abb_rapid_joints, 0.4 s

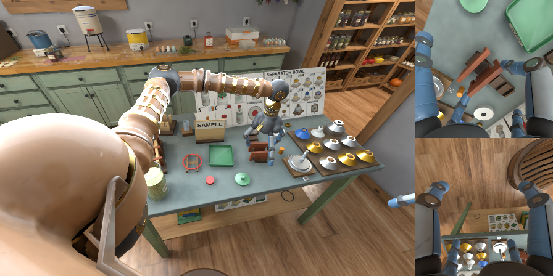R joints 63 78 -68 117 89 -115 -38, 584 -345 230, 0 0 -100, 0 100 0, 195, tips 0 -110 179, 109 0 179, 0 109 179, -109 0 179. L joints 41 91 -97 95 90 -83 5, 727 193 88, 0 0 -100, -66 75 0, 106, tips 0 62 179, 135 0 166, 0 -63 178, -134 0 168. Torso joints 300. Base. Head 37 44. Camera 103 49 688, 57 44 -70, 61 -79 0
T_ROB_R: MoveAbsJ [62.6,78.1,-67.6,117.4,89.2,-115.1,-37.8], vmax, fine, tool0;
T_ROB_R: g_MoveTo 195.4;
T_ROB_R: Set_thumb [0.0,-109.6,178.9];
T_ROB_R: Set_index [109.4,0.0,179.0];
T_ROB_R: Set_middle [0.0,109.4,179.0];
T_ROB_R: Set_ring [-109.4,0.0,179.0];
T_ROB_L: MoveAbsJ [40.8,91.4,-96.9,94.9,90.5,-82.7,5.4], vmax, fine, tool0;
T_ROB_L: g_MoveTo 105.6;
T_ROB_L: Set_thumb [0.0,62.3,178.6];
T_ROB_L: Set_index [135.0,0.0,165.9];
T_ROB_L: Set_middle [0.0,-62.9,178.5];
T_ROB_L: Set_ring [-134.1,-0.3,167.5];
Set_torso [299.8];
Set_base [0.0,0.0,0.0];
Set_head [37.4,44.0];

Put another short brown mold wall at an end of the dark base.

T_ROB_R: MoveAbsJ [62.7,78.1,-67.7,117.5,89.1,-115.1,-37.8], vmax, fine, tool0;
T_ROB_L: MoveAbsJ [41.4,96.7,-91.4,95.2,96.1,-87.3,8.4], vmax, fine, tool0;
T_ROB_L: g_MoveTo 90.9;
T_ROB_L: Set_thumb [0.0,39.7,172.8];
T_ROB_L: Set_index [121.7,0.0,174.2];
T_ROB_L: Set_middle [0.0,-30.8,169.5];
T_ROB_L: Set_ring [-130.1,-0.3,170.5];
Set_base [0.1,0.0,0.0];
